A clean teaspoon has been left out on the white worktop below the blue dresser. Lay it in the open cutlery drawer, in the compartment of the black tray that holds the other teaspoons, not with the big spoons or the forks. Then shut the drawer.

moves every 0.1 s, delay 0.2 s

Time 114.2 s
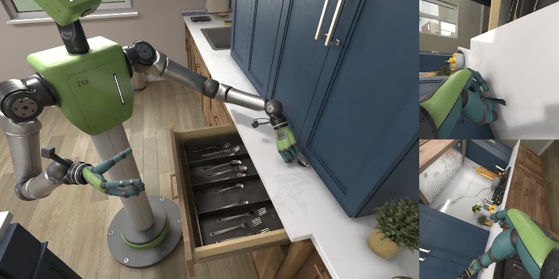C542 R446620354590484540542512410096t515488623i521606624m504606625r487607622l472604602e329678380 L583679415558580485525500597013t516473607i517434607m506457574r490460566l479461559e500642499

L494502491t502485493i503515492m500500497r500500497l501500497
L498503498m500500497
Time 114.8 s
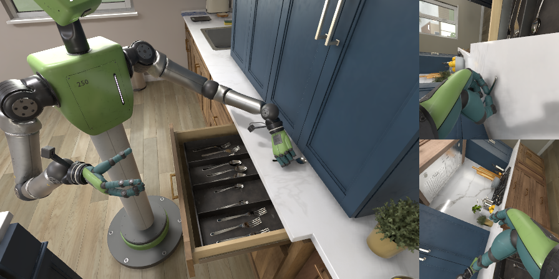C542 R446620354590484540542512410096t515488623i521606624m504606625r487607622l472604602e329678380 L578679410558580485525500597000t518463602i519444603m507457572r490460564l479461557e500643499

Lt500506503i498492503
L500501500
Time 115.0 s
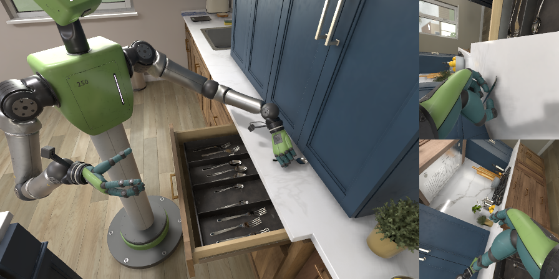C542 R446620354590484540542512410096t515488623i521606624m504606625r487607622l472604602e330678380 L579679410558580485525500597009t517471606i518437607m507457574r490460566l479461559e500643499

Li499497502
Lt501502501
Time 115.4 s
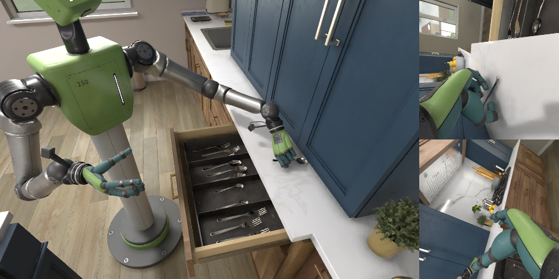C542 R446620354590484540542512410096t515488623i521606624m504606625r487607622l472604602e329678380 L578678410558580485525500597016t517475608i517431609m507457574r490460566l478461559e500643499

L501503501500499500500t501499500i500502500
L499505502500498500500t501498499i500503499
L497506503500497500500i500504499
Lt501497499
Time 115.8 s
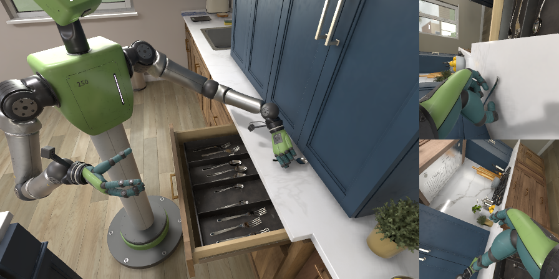C542 R446620354590484540542512410096t515488623i521606624m504606625r487607622l472604602e329678380 L578679410559580485524501597016t517474607i517431609m507457574r490460566l478461559e500643499

L499506502t501497498i500504499
Lt501498498
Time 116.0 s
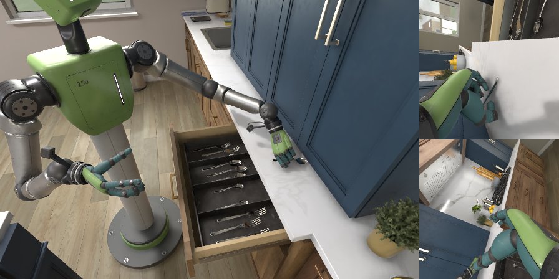C542 R446620354590484540542512410096t515488623i521606624m504606625r487607622l472604602e329678380 L578679410559579486522501598014t517473607i517432609m507457574r490460566l478461559e499643500

Lt501500500i501505499
Lt500499501i501505500
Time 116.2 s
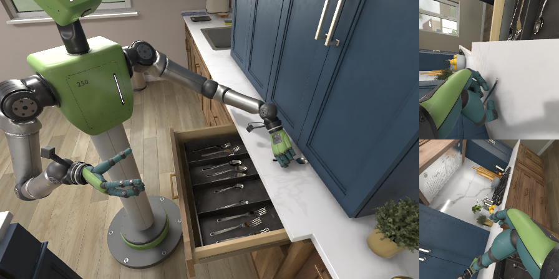C542 R446620354590484540542512410096t515488623i521606624m504606625r487607622l472604602e329678380 L578679410559579486522501598012t518471606i517433608m507457574r490460566l478461559e499643500

Lt500498501i501506500
Lt500497501
Li501505500
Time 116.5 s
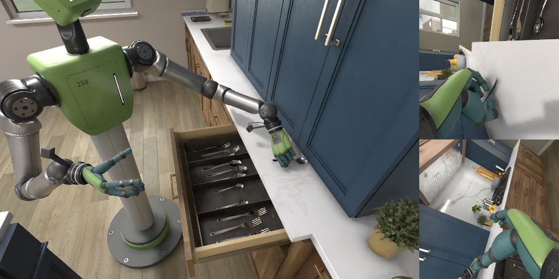C542 R446620354590484540542512410096t515488623i521606624m504606625r487607622l472604602e329678380 L578679410559579486522501598010t518471606i517435608m507457574r490460566l478461559e499643500

Lt500497500i501505500
Li500505500
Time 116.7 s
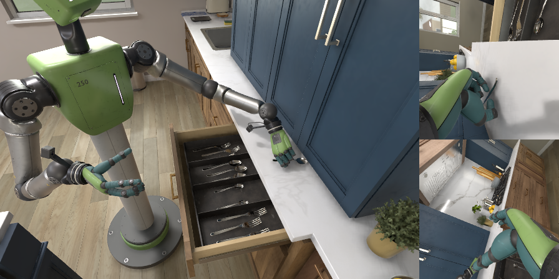C542 R446620354590484540542512410096t515488623i521606624m504606625r487607622l472604602e330678380 L578679410559579486522501598008t517469606i518437608m507457574r490460566l478461559e499643500

Lt500497500i500505500
Li500505500
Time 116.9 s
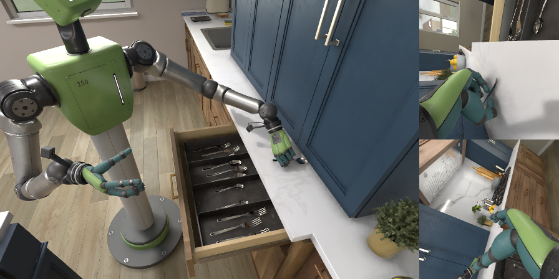C542 R446620354590484540542512410096t515488623i521606624m504606625r487607622l472604602e330678380 L578679410559579486522501598005t517468606i518438608m507457574r490460566l478461559e499643500

Lt500497500
Li500505500
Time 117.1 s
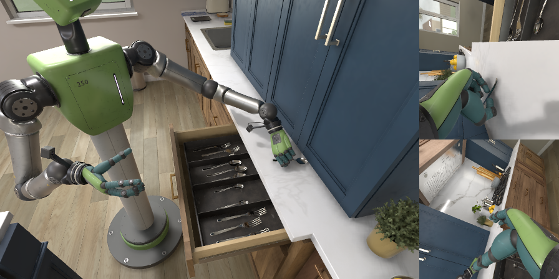C542 R446620354590484540542512410096t515488623i521606624m504606625r487607622l472604602e329678380 L578679410559579486522501598004t517467606i518439608m507457574r490460566l478461559e499643500

Lt500498500
Lt500498500i500505500
Lt500498500
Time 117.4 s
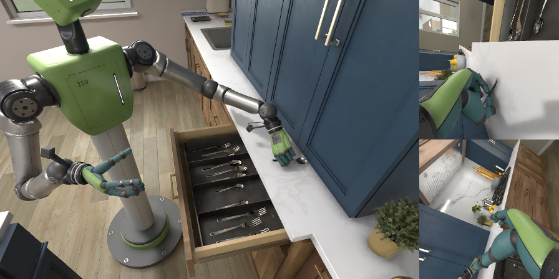C542 R446620354590484540542512410096t515488623i521606624m504606625r487607622l472604602e330678380 L578679410559579486522501598000t517464606i518442608m507457574r490460566l478461559e499643500

Lt500497500i500505500
Lt501496497i501505497m500500499r500500499
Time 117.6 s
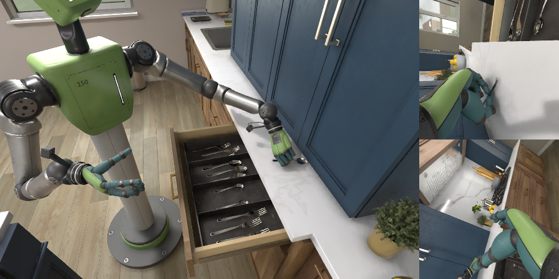C542 R446620354590484540542512410096t515488623i521606624m504606625r487607622l472604602e330678380 L578679410559580486522501598000t517463606i518443608m507457574r490460566l478461559e499643500

Lt502488492i503513492m500500497r500500497l501500498
Lt504480485i505520485
Lm500500497r500500497l501500497
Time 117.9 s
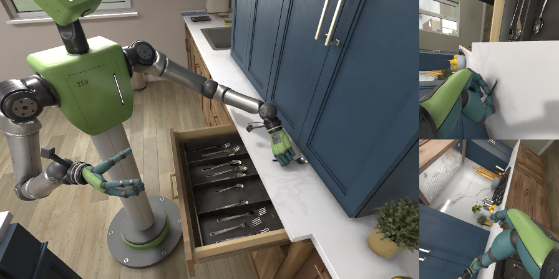C542 R446620354590484540542512410096t515488623i521606624m504606625r487607622l472604602e330678380 L578679410559580486522501598000t517462606i519444608m507457574r490460566l478461559e499643500

L500502502t503481488i504519487m500500497r500500497l501500497
L499494502t503482489m500500497
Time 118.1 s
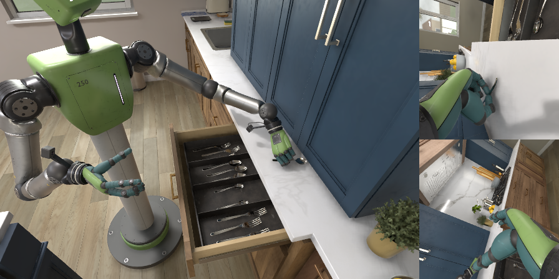C542 R446620354590484540542512410096t515488623i521606624m504606625r487607622l472604602e330678380 L578679410559580486522501598000t517460604i519445606m507457572r490460564l479461558e499643500

L497484501501500500500m500500497r500500497l500500498
L493474499t503484490i504517488m500500497r500500497l500500498
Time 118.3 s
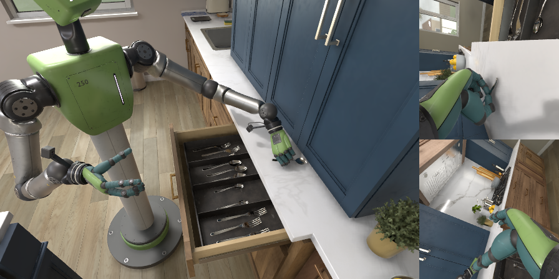C542 R446620354590484540542512410096t515488623i521606624m504606625r487607622l472604602e330678380 L578679410559580486522501598000t518460603i519445606m507457570r490460562l479461556e499643500

L488471497t503489494i503513491m500500497l500500498
L488476498t503494497i501508495m500500497r500499497l500499498
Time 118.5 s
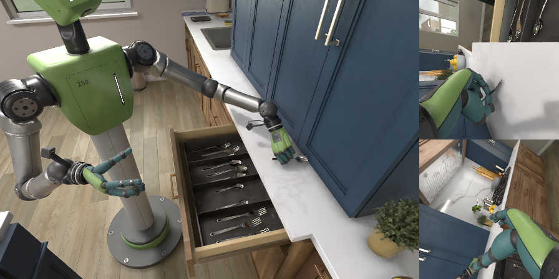C542 R446620354590484540542512410096t515488623i521606624m504606625r487607622l472604602e330678380 L577676411559580487522500598000t517459604i519446607m507457568r491460561l479461555e500642501

L491483498t502495497i501506496m500500497l500499498
L496492499t503495497
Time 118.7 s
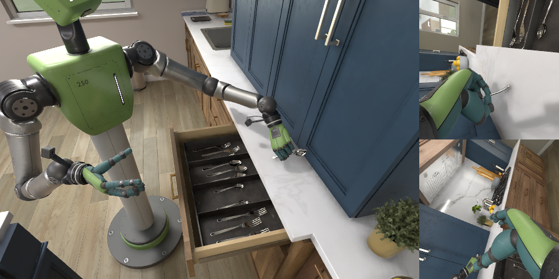C542 R446620354590484540542512410096t515488623i521606624m504606625r487607622l472604602e329678380 L575670410559580487522500598000t516459604i519448606m507457566r491460559l479461554e500641503

Lt503496498i501505497m500499498r499499499l500499499
Lt502499500i500502499m500499500r499498500
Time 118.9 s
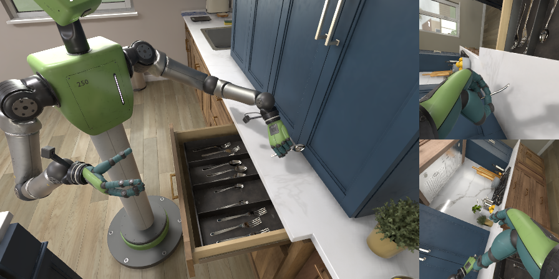C542 R446620354590484540542512410096t515488623i521606624m504606625r487607622l472604602e329678380 L573666410559580487522500598000t516459604i519448606m507456565r491459558l479460552e501640504

Lt501501501i500500499m500499501l500499501
L498500499i500500499m500500504r500500502l500500502
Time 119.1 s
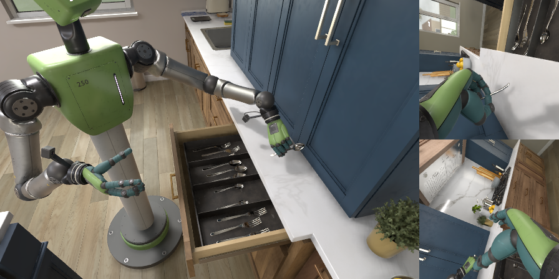C542 R446620354590484540542512410096t515488623i521606624m504606625r487607622l472604602e329678380 L572665410559580487522500598000t517460604i519448606m507456563r491459557l479460552e501639504

L490500497500499501500r500501503l500501503
L479500494500498502500t500499501i500502500m500501504r500501503
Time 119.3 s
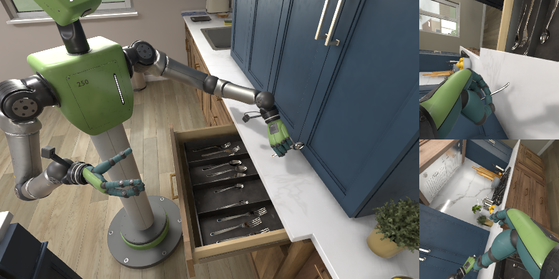C542 R446620354590484540542512410096t515488623i521606624m504606625r487607622l472604602e329678380 L572665410559580487522500598000t518460604i519447607m507456564r490458557l478459552e501639504

L467501490500496502500l501501502
L457501487501495503500r500500501
